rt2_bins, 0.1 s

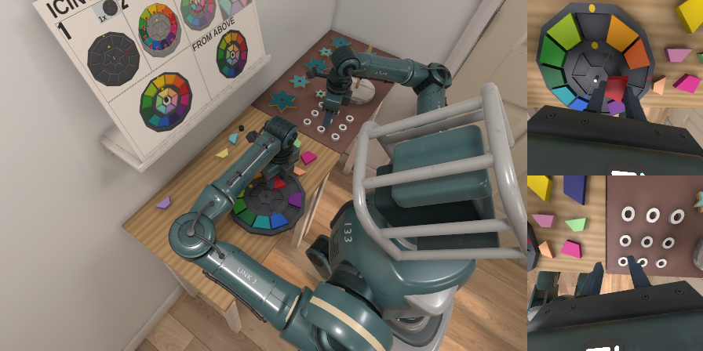R 354 -321 97, 1 1 -100, 28 -96 0, 43. L 361 -49 66, 0 0 -100, -22 -97 0, 32. Base. Camera 123 359 819, 31 -45 -84, -80 -59 2

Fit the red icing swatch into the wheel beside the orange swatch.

0 128 128 128 128 128 128 155 129 117 124 128 128 139 186 128 128 128
